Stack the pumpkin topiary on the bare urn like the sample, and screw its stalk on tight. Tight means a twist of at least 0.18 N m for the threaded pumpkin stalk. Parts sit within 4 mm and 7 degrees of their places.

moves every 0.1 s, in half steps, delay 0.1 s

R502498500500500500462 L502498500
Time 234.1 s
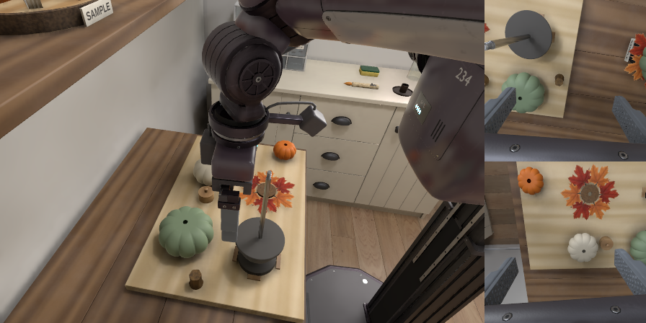C541 R513573420500600500489500401110e579495458 L500584322500600500489500401110e553502270

R504502498500494502500 L502500500500506502500
R504508498500482504500 L502502498500516504500
R504516496502464506500 L500504498500534506500
R506526492502446510500 L496506496500554510500
R506534490502432514500 L496508494500566512500e512498488
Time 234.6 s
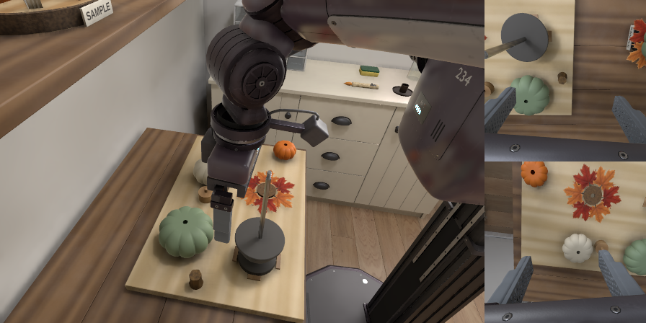C541 R513576419497600501509501400072e579495459 L500585322497600500470499405110e554503269

R506536490504426514500e500524528 L496508494500570512500e514498488
R506536488504426514500e492536534 L496508496500570514500e508508482
R504538488504426516500e496534532 L494508496498572514500e502522474
R504536488506426516500e496536532 L494508496496572514500e500528472
R506536488508426516500e498536530 L494510494496570516500e502530470
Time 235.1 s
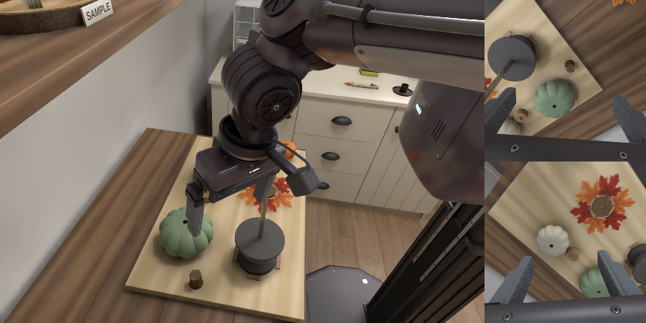C541 R514586416483598497571510431072e580502467 L498588321486599505417491445110e557505263

R508536488508426518500e500534528 L494508496498570518500e504532468
R508536486508426518500e500540530 L496508496496572516500e504534468
R508536486508426518500 L496508496494572518500e506536468
R506536488508428518500 L496510498494572518500e508536468
R506536486510428520500e504544528 L496508496496570520500e510532472
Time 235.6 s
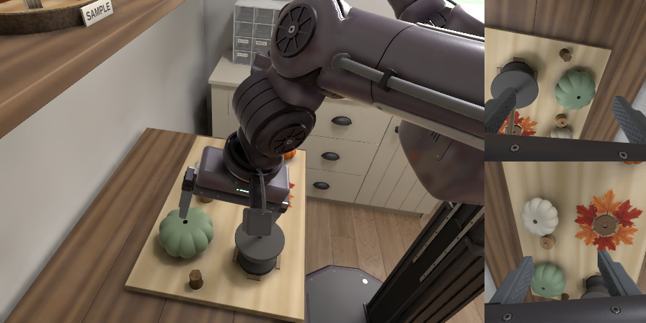C541 R515598412471595487596529501072e582513477 L495591319476596516405474517110e560516252

R508536486510426522500e504554532 L496508496496570520500e512538470
R508536486510428524500e510556530 L498508498494570522500e510538474
R508536486510428524500 L498508498494570524500e512540476
R510536486510428524500e516552524 L498508498494570524500e512538478
R510536486510428526500e518558526 L496508496494570524500
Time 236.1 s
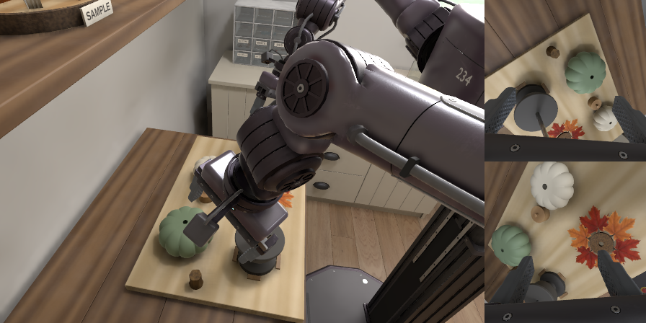C541 R517607408465590474568544558072e584525483 L494593319472592528438460568110e564525245

R508538486510428528500e520554524 L496506496494568526500
R508538486510430530500 L498508498496568528500
R510538486510430532500 L500508498496568528500e512534486
R510536484508430534500e522542514 L498508496496568530500
R510538484506432534500 L498508496496566532500
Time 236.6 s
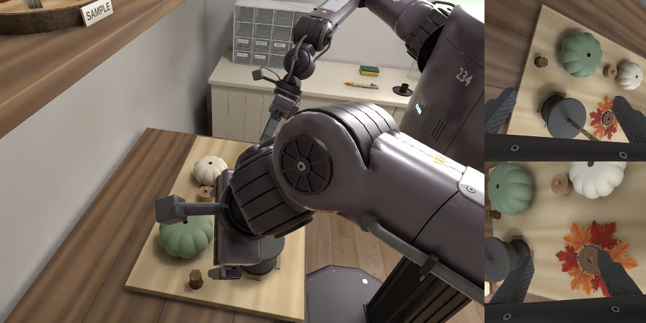C541 R519619403464582455495546589072e590541490 L493596318472585544511457590110e570535239

R510540486506432536500e510538506 L500508498496566532500
R510540486506432538500 L500506498498566532500
R512542486506434538500 L498508498500566534500
R512542484503434540500 L500508498500566536500
R514546484501434542500e484524496 L500508496500564538500e498506500
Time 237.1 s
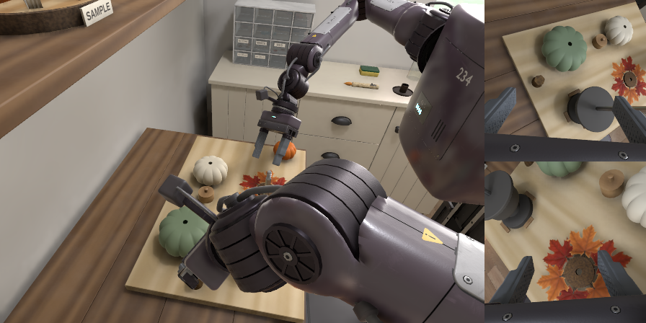C541 R521630400470574440435531570072e592547491 L492598317478579557568471567110e572538237

R514550486499436544500 L500506496502562538500e494508502
R514554486499440542500e472528490 L502506498504558536500e494506500
R510550490500456532500e472530490 L502506498504548530500e488510504
R506542494498476518500 L500502498502532520500
R504526498498490508500 L502500500502516512500
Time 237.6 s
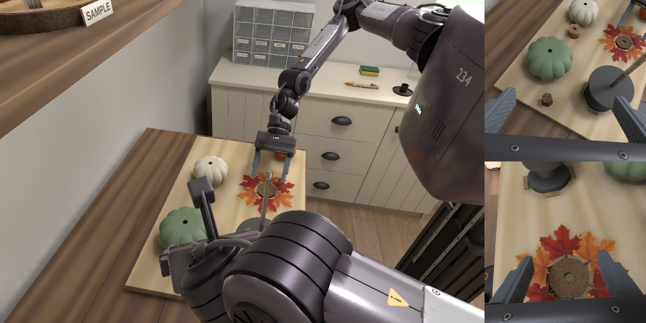C541 R524644396480565426404502527072e586554489 L491600316487572569597497522110e572541237

L504498502
L504498500500502500500
L504498500
hold
hold
hold
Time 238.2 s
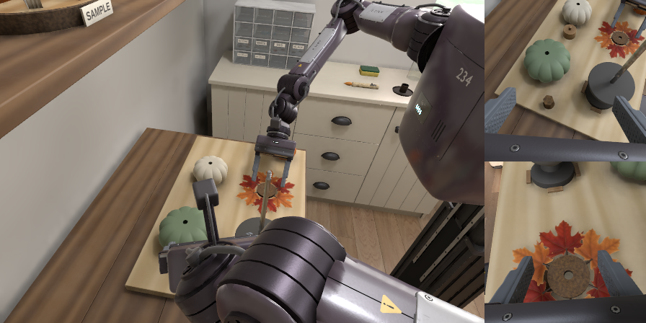C541 R524646396481564426403500525072e584556488 L491600316488571570599500517110e571541237

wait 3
R502502502
R502508502
R502510502
R500510502
R502510500
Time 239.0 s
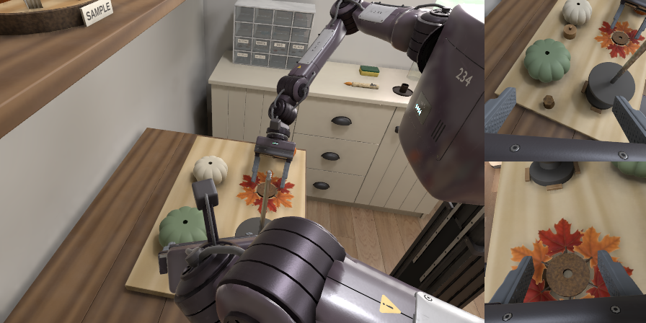C541 R524648396481564426403500525072e584556488 L491600316488571570599500517110e571541237

R502510500
R502510502
R502510502
R502508502
R502508500
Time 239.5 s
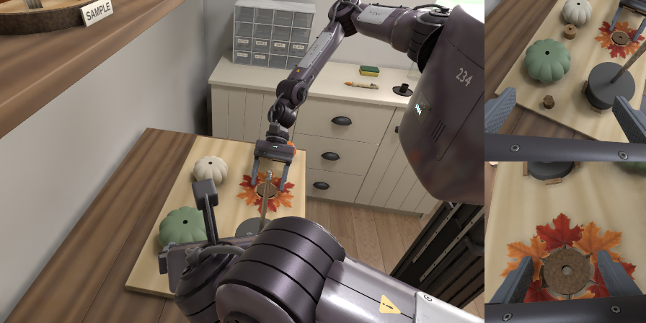C541 R524651396481564426403500525072e582558487 L491600316488571570599500517110e571541237

R502506500
R502504500 L504498500
R502502500
R502502500
R502504502 L502498502
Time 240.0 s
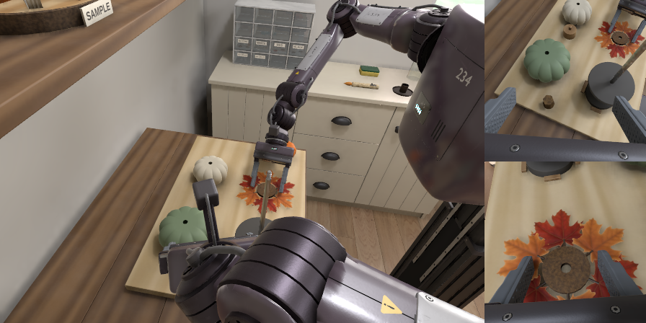C541 R524653396481564425403500525072e582558487 L492600316488571570599500517110e571541237

R502506502
R502506502502500500500
R502500502
hold
R502500500500500500500
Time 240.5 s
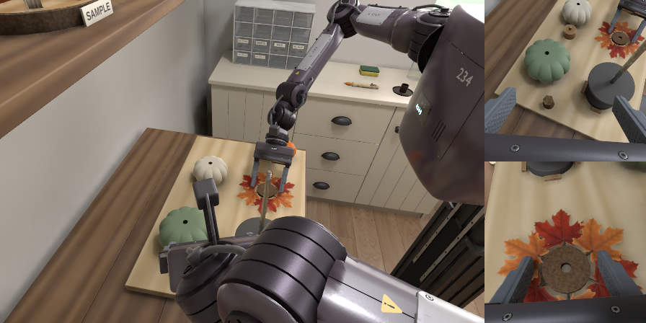C541 R524653396481564426403500525072e582558487 L492600316488571570599500517110e571541237

R502500500
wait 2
R502500502500500500460
R502500502500500500460
R502500500502500500460
hold
R502500500500500500500
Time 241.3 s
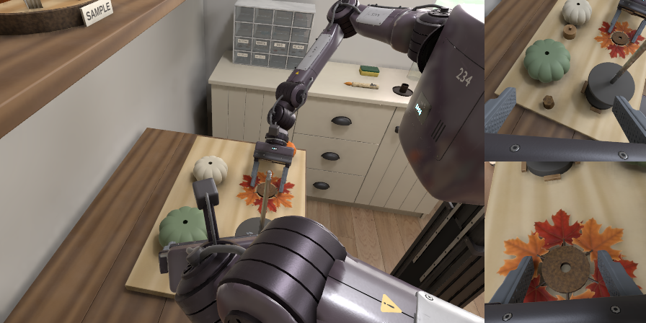C541 R524653396481565426403500525067e582558487 L492600316488571570599500517110e571541237

R502500500500500500460
R502500500500500500490
R502500500500500500490
R502500500500500500490
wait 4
R502484500
R502466500
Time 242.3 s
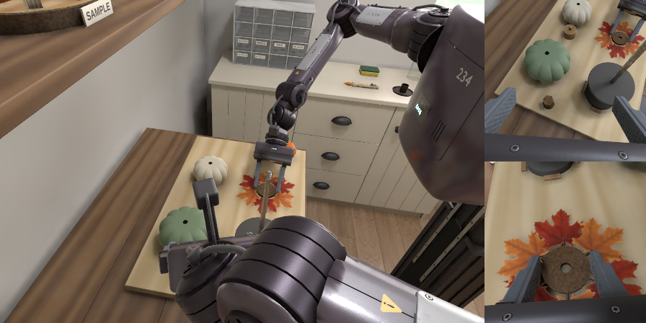C541 R524652396481564426403500525054e582558487 L492600316488571570599500517110e571541237

R502440498
R502416498
R500404492
R500400486
R498400482
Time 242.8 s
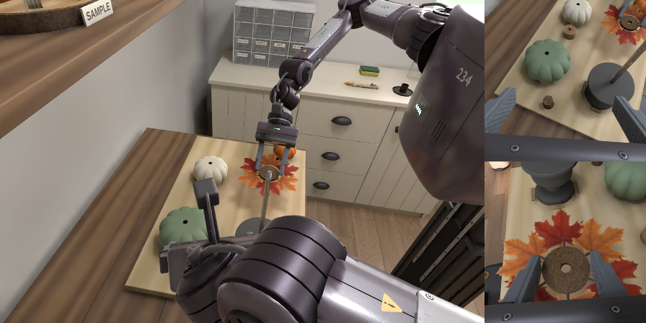C541 R524629394481565426403500525054e590551490 L492600316488571570599500517110e571541237

R496402476e504474504
R496404470e494472498
R498404466e488474494
R496406464e482472494
R495408460e474468490
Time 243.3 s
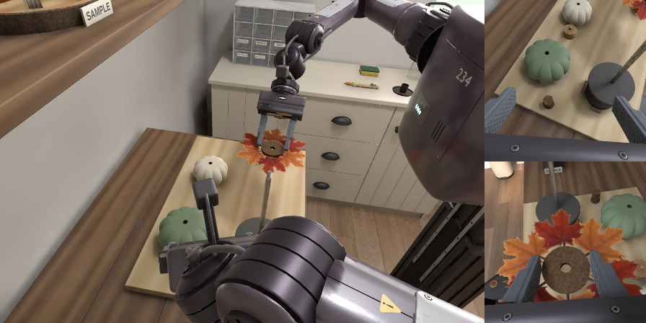C541 R522603386481565426403500525054e590544490 L492600316488571570599500517110e571541237

R495412454
R495416448
R493432434
R489452418
R485470408
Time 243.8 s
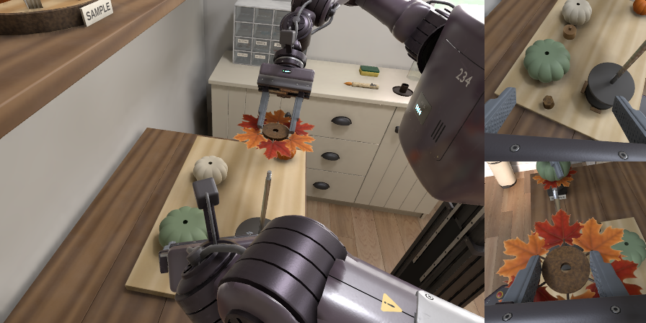C541 R519583369481565426403500525054e576535483 L492600316488571570599500517110e571541237

R485482404e419474439
R487492406e425478435
R489498414e435484435
R493500438e455490451
R496498464
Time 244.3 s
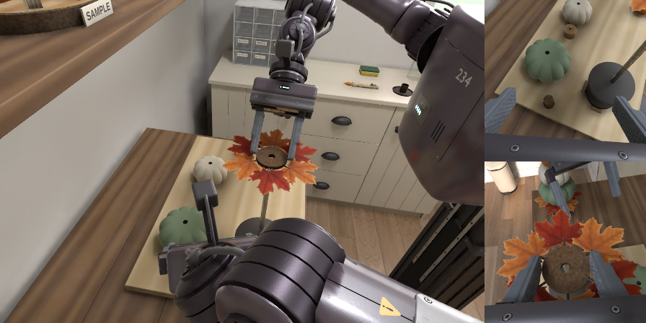C541 R515581345481565426403500525054e558529466 L491600316488571570599500517110e571541237

R500498486
hold
hold
hold
hold
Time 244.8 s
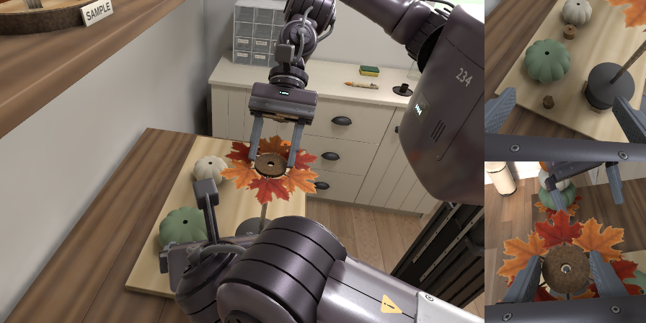C541 R515581343481564426403500525054e556529464 L492600316488571570599500517110e571541237

hold
hold
R504500504
hold
hold
hold
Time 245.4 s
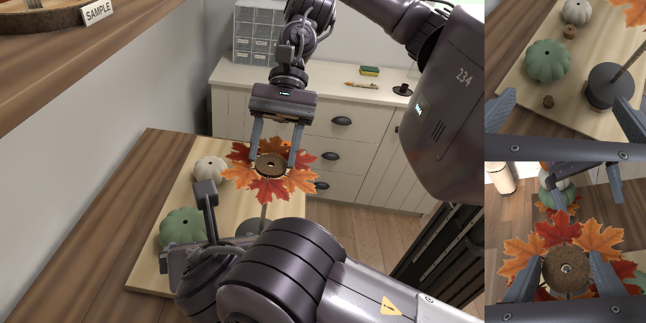C541 R515581343481565426403500525054e556529465 L492600316488571570599500517110e571541237

R502500498
R500502496
R502504498
R502506500
R502510502
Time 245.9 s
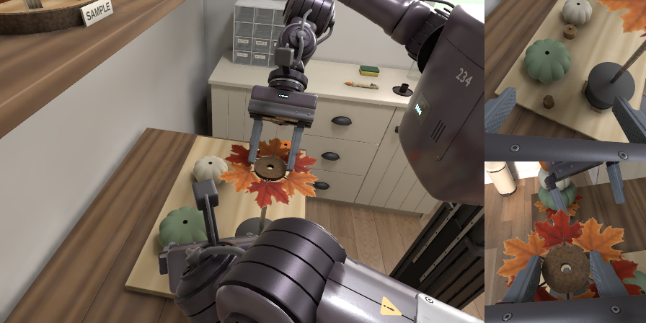C541 R515582342481565426403500525054e555529464 L492600316488571570599500517110e571541237

R502516502
R504520502
R504524502
R502530502
R502538502
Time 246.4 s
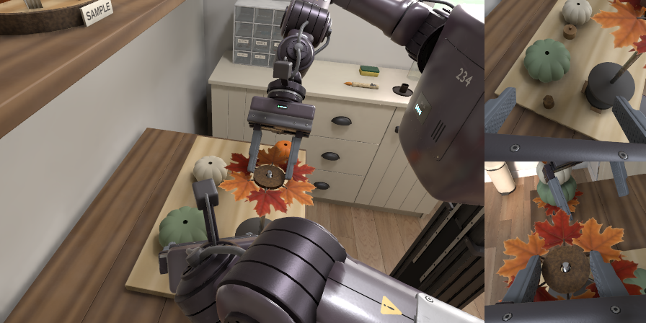C541 R515589342481565426403500525054e554533464 L492600316488571570599500517110e571541237

R502554502
R502572504
R502580502
R504580502e488538492
R504580502e488540488
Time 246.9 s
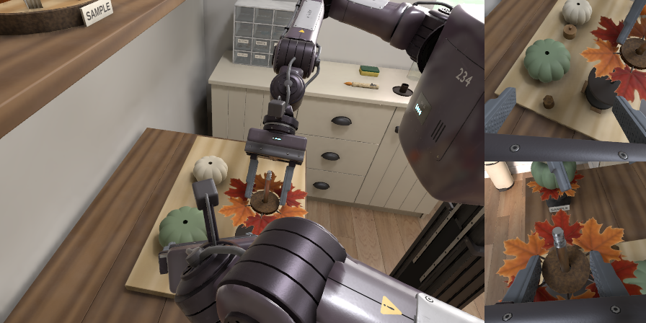C541 R515606342481565426403500525054e552541463 L492600316488571570599500517110e571541237

R502580504e490540492
R502578504
R502570502
R504554502
R504532502
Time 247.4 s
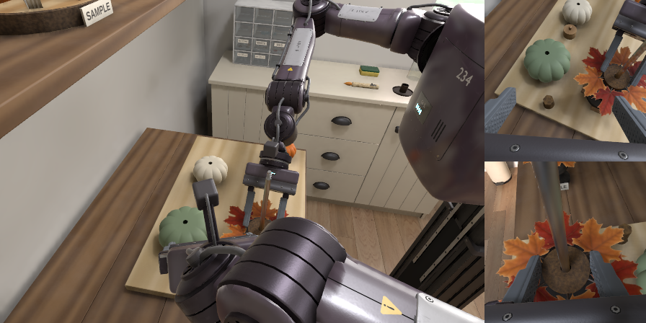C541 R515628342481565426403500525054e549553460 L492600316488571570599500517110e571541237

R502516502
R502508502500500500517
hold
hold
hold
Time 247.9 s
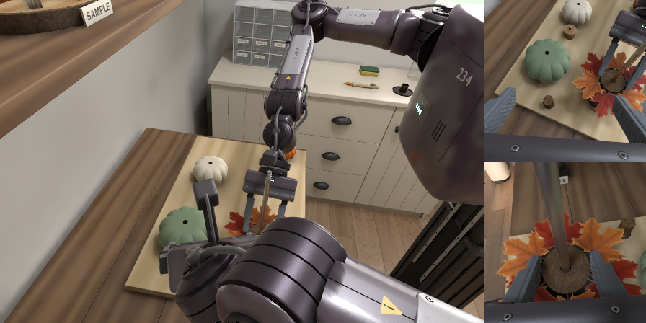C541 R515631342481565426403500525054e549555459 L492600316488571570599500517110e571541237

hold
hold
R502500502
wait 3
R506488514 L498508508498502500500
R506476530 L490520518496506500500
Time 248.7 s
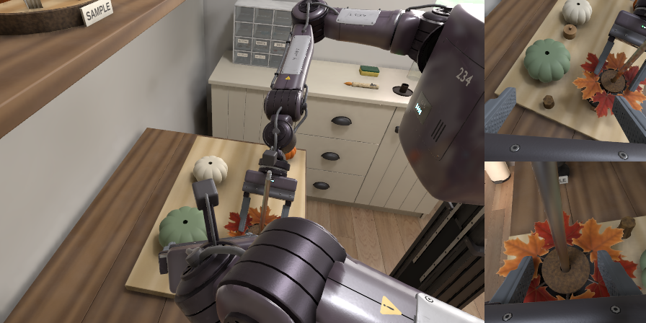C541 R515631342481565426403500525071e550554460 L491601316488571570599500517110e570540238

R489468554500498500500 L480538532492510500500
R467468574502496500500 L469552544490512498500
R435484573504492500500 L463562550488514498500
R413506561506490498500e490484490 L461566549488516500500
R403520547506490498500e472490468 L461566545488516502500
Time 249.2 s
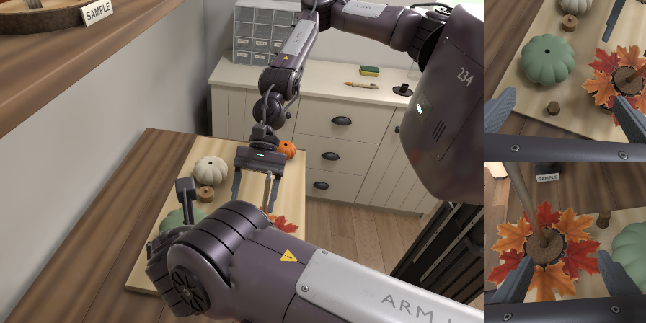C541 R507625357483566426402500522071e555549468 L485612325496576565600499507110e555538247

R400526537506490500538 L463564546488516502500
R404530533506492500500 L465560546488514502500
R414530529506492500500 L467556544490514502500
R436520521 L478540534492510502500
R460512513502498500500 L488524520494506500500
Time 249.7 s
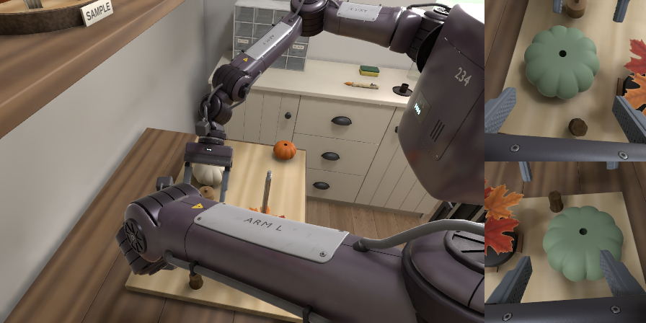C541 R478633368492570429401500512091e545550453 L473632339506583556600500490110e534541270

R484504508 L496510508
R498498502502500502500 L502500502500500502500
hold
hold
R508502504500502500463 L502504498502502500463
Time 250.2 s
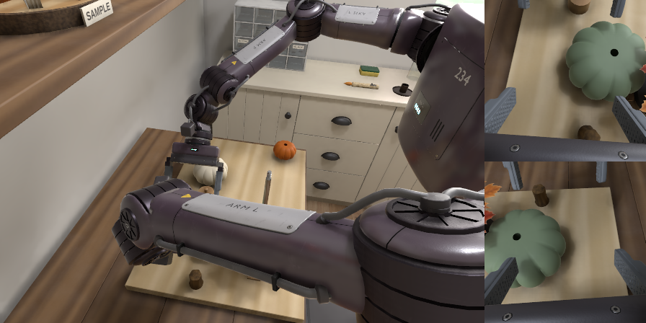C541 R474634369492571430401500511109e544550451 L472634340506584554599500489110e533541272

R514506508 L506510496506504500500
R524508510500504500500 L512518492510506498500
R534512512500508500500 L516524488512508498500
R538514516500508500500 L518528486514510498500
R540514517500508500500 L520528488514510498500
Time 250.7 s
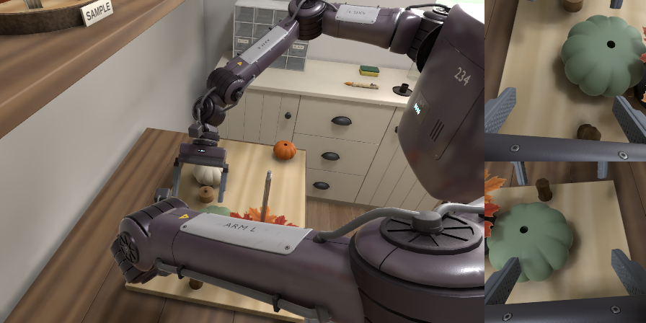C541 R480637371489571430401500516088e548551458 L474639338511579560599500483110e533547270

R538516516498508500500 L520526492512510498500
R536516514498508500500 L524524498510508498500
R534518512500508500500 L524520502508506498500
R532520506500506500500 L526516504506504498500
R526522498500504500500 L526514506504502500500
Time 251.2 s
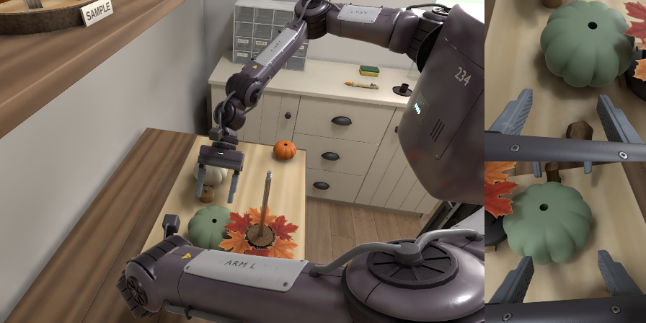C541 R490642375484571431403500523072e553554465 L479646337517572567597500475073e534552269

R520524492 L526512510502502500500
R516522488500502500500 L522508512
R510522488 L518506514502500500500
R506516486500502500500 L514504516
R502512484 L512502518
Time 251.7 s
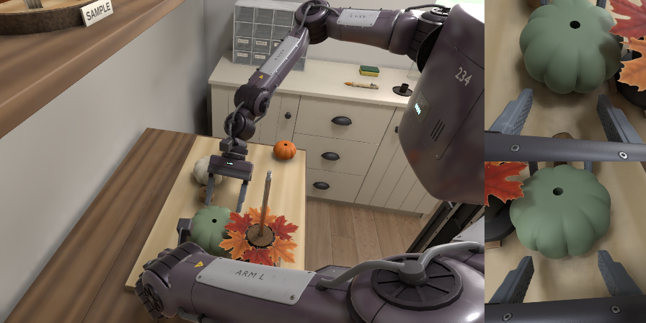C541 R493648373482571431403500525072e553557465 L484649340518571568597500474073e535553267

R498506484 L508500518
R498500486 L506500516
R500496488 L506498512
R500496486 L508496514
hold
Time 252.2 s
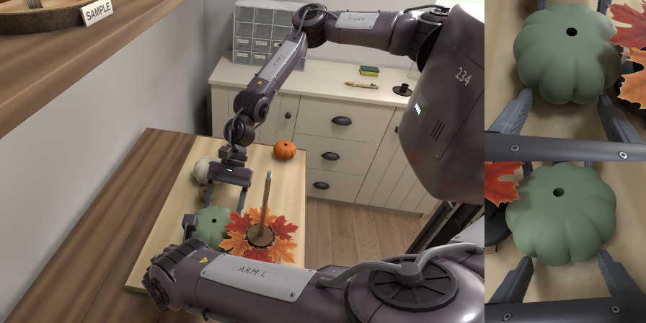C541 R493650370482571432403500526073e552558462 L486650343518571568597500475073e535554268

hold
L506498514
hold
R500494488
R498492486 L506494516
R494488486 L502492516
R484484490 L492488520
R474480492 L482486524
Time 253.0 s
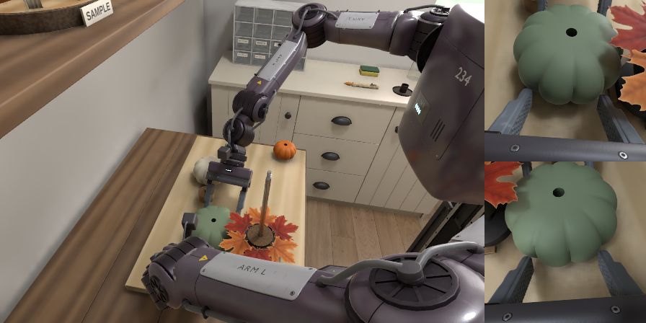C541 R492650370482572433403500526073e551558462 L485649343518571568597500475074e534553269

R464480496 L472484526
R458478495 L466482528
R458468495 L466474528
R460454495 L470460526
R472434492 L482440524
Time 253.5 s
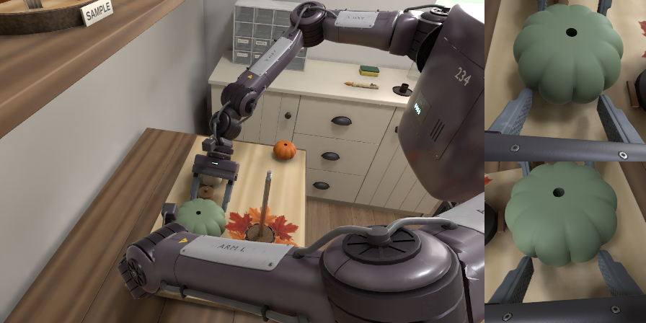C541 R483646372482572433403501526073e549556459 L475645345518571568597500475074e531553275

R484418490496498502500 L494422520502500500500
R496408486496496502500 L506412516502498498500
R504406484496494502500e502456500 L514408514504498498500
R510406482496492502500e504450502 L522408512504496500500
R514406480498490502500e504456500 L528410510502494500500
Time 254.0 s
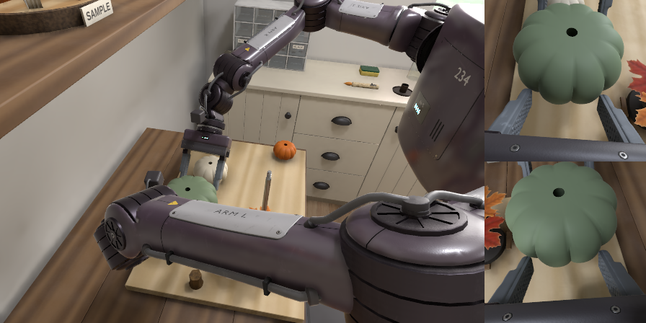C541 R479623373484572432403501523073e551543462 L472623346516572568597500478074e534541270

R520406478498490502500 L534410506502492500500
R524408476496488502500 L540410507504492498500
R528410476496486502500 L544412507504490498500
R530410476496486502500 L544412505504490500500
R534412472496486502500 L548414503502490500500
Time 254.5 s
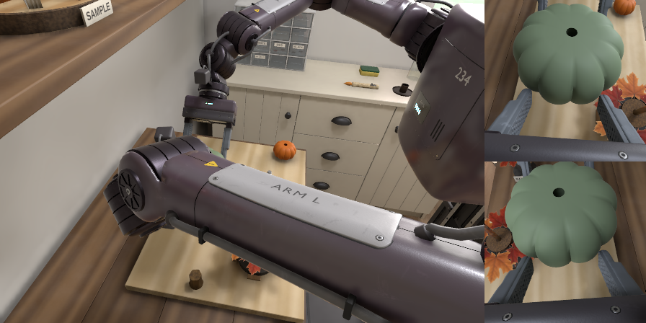C541 R484600372491572431401500514073e555531464 L481599344508572569599500488074e546532256

R540416471496486502500 L554418501502490498500
R550422467496488502500 L562424497504492498500
R561430461496488500500 L570432493504492500500
R571444455496490500500 L578446487502494500500
R579460451496492502500 L582462483502496500500
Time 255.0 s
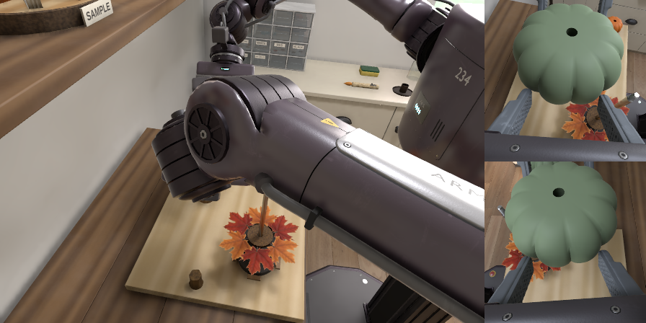C541 R495581367497572431400501504073e558525465 L494581339502572570600500498074e558531246

R579476451496494502500e510494506 L582480481
R575490453e506496502 L576492483e554526471
R559496461 L558500491e540518479
R538498471 L538500500
R520498478 L520502508
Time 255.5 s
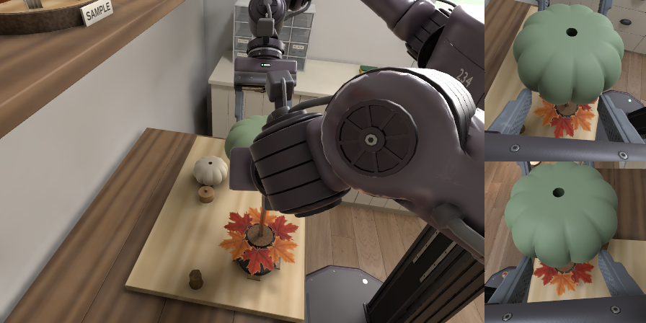C541 R514577358499572431400500502074e562522468 L514576330499572570600500500074e576538236

hold
hold
hold
hold
R508498486 L508500514
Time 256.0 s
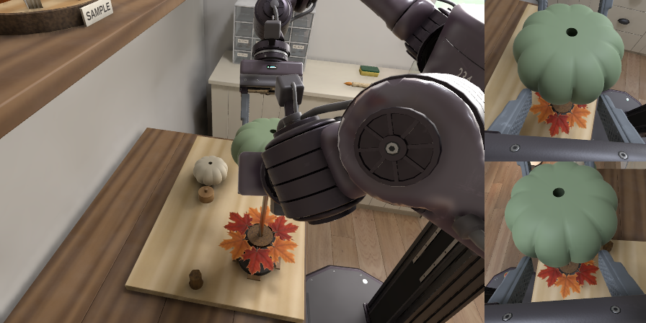C541 R515577357500572431400501501074e562522468 L515576330500572570600500500074e576539235

R510500486 L510504516
R508502486 L508506516
R506504486 L506508516
R506510486 L506514514
R506516484 L506520514
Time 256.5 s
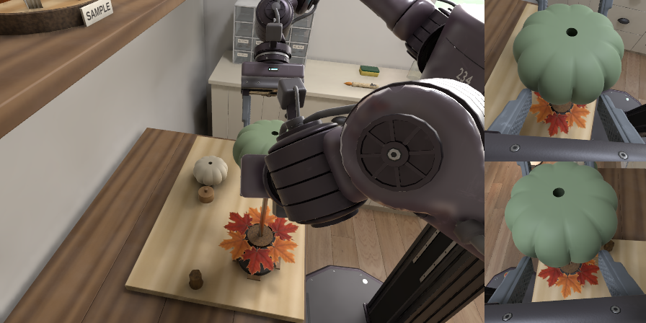C541 R515579357500572431400501501074e562523468 L515578330500572570600500500074e577540235

R506520486 L506526514
R506528486 L506532516
R506548486 L506550516
R506570486 L506572516
R506582486 L506584516
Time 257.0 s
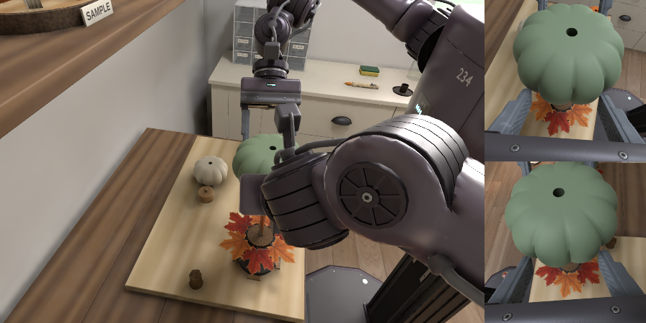C541 R516587357500572431400501501074e561527468 L515586330500572570600500500074e577542235

R504584486 L506588514
R506586486 L506590514
R506586486e476542486 L506590516
R506584486e476538482 L506586516
R506578486 L506580516
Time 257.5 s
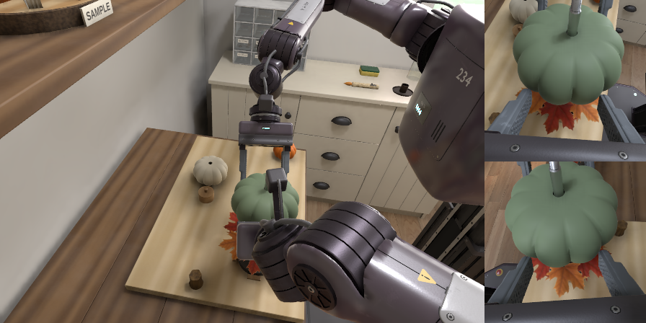C541 R515611357500572431400501501074e556537467 L515611329500572570600500500074e575545235

R506558486 L506562516
R506536486 L506540516
R506518486 L506520514
R506508488496498502536 L506510514504502500535
R506500494 L506504506
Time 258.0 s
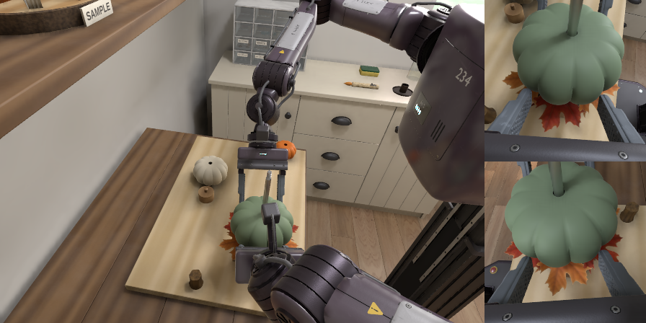C541 R516627357500572431400501501074e553544465 L515626330500572570600500500074e571547237

R504496502 L506500500
R504496504 L506498498
L504498498500500500500
hold
hold
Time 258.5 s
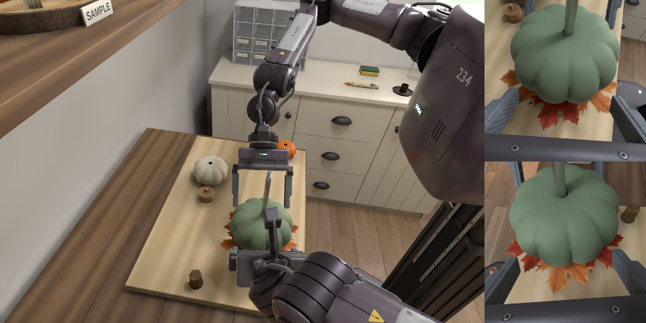C541 R516627357500571429400500500110e553544465 L516626329501571571600500500109e572547236

hold
hold
hold
R504490512 L502490494
R502480524 L502480484
R493466546500504500500 L498464470
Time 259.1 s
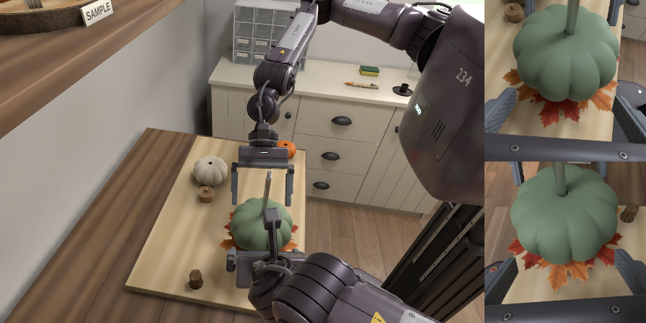C541 R516625360500571429400500500110e555543467 L516625327501571571600499500109e574547236

R483462566502510500500 L489450460
R461480581506524500500 L463446462496504500500
R437506591510538498500 L438446469494506500500
R423522595510544498500e522498518 L422448479492506500500
R421526597510546498500 L416452483492508500500
